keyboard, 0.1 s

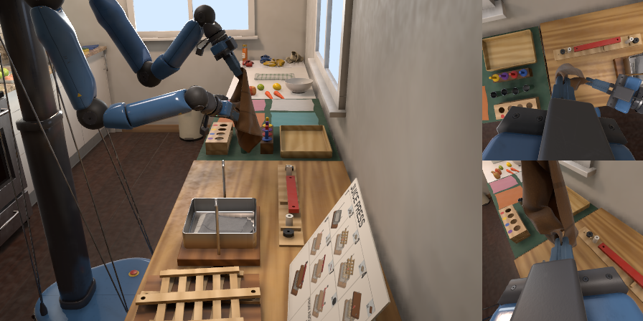R -35 457 1457, 50 50 71, 84 -8 -54, 2. L -18 318 1544, 50 86 -9, -39 13 -91, 2. Base. Camera 709, -1 40 92, 100 3 0

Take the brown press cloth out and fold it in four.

R> x2 L> x2
